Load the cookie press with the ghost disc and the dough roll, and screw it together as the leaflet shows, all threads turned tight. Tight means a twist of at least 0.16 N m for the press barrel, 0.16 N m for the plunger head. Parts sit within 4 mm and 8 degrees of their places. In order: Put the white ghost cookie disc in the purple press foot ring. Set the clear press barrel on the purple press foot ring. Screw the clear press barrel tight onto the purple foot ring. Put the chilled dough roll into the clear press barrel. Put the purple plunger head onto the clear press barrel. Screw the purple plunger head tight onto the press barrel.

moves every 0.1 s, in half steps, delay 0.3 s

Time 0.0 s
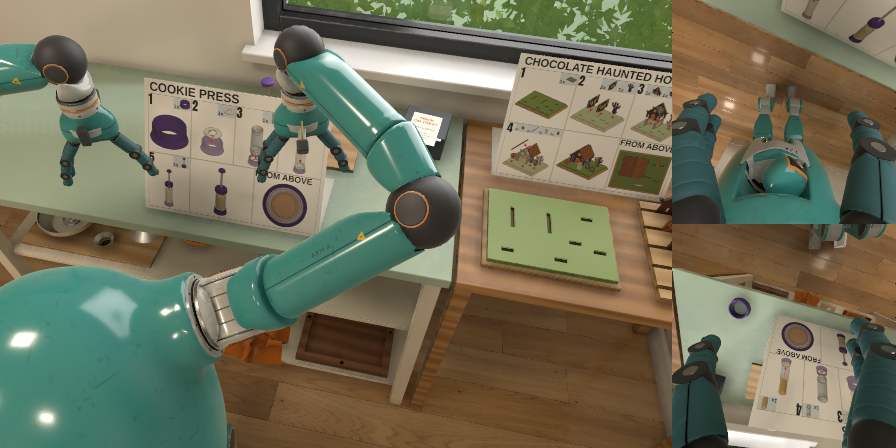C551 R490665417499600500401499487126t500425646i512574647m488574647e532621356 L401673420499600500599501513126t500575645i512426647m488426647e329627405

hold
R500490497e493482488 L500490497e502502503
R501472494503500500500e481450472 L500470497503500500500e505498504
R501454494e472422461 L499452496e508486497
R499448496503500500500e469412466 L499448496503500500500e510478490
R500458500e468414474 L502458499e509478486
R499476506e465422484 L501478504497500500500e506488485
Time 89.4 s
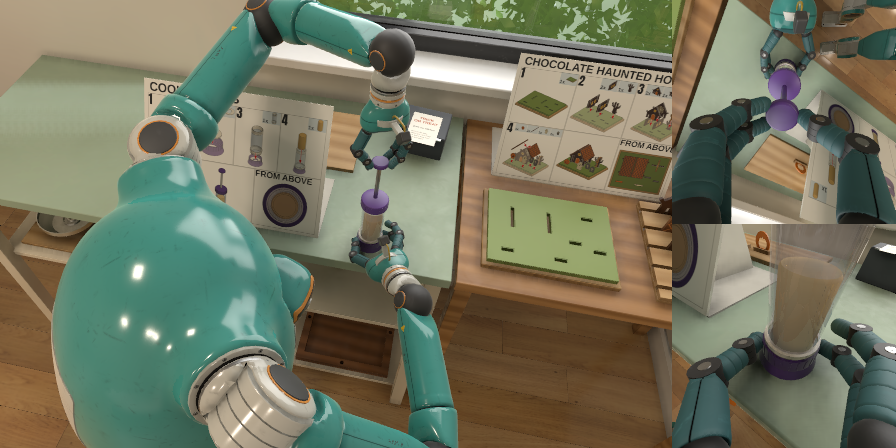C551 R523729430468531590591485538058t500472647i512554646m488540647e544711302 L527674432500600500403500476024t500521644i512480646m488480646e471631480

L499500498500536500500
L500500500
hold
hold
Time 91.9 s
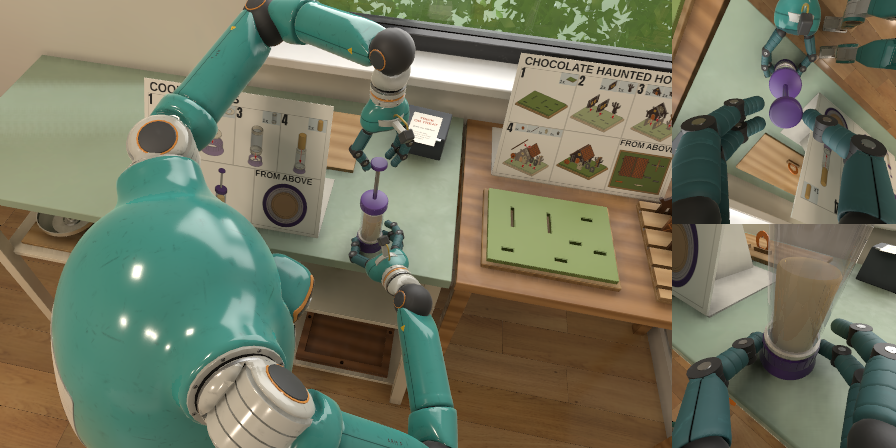C551 R523729430468531590591485538058t500472647i512554646m488540647e544711302 L526674432500600500414500449037t500528645i512473647m488473646e471630480

L499498498498390501500e492480496
L500500500498388501500
L500500500500388500500
L500500500500388500500
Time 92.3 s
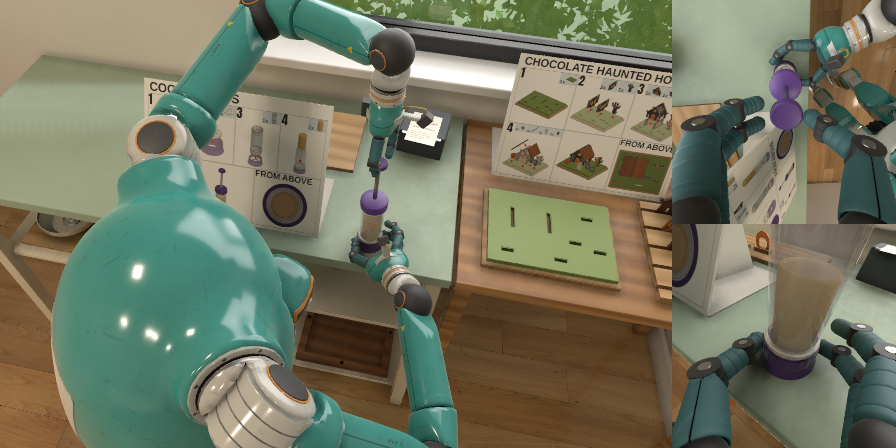C551 R523729430468531590591485538058t500472647i512554646m488540647e544711302 L527674433500600500479500402038t500528645i512473647m488473646e470627480

L500500500498390501500e492478494
L500500500498390501500
L499500498500388500500
L499500498500388500500
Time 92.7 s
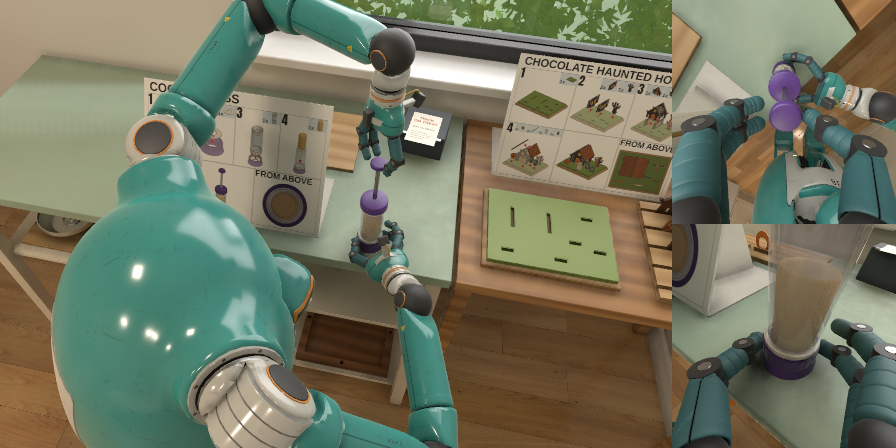C551 R523729430468531590591485538058t500472647i512554646m488540647e544711302 L527674432500600500558500418038t500528645i512473647m488473646e468623479

L500500500498388501500
L500500500498390501500e494482494
L500500500498390501500
L500498500500388500500
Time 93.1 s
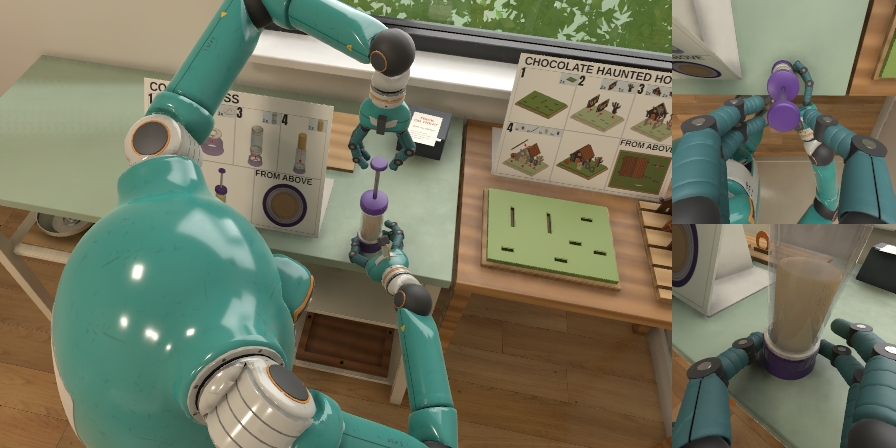C551 R523729430468531590591485538058t500472647i512554646m488540647e544711302 L526674432500600500599500487038t500528645i512473647m488473646e467619478

L500500500501388502500e493478492
L499500498498390501500
L501500497498390501500
L500500500498388501500
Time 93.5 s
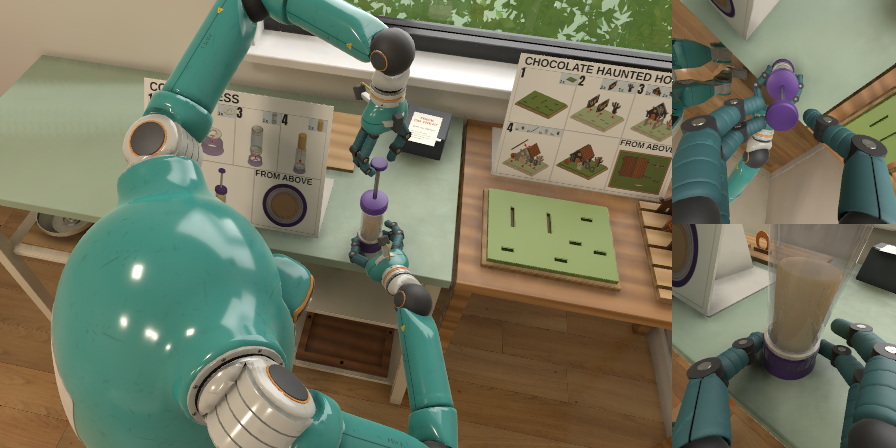C551 R523729430468531590591485538058t500472647i512554646m488540647e544711302 L527674433500600500577500564038t500528645i512473647m488473646e465616477

L500500500498388501500e496480489
L500500500500392500500
L500500500500412500500
L498500501499436503500
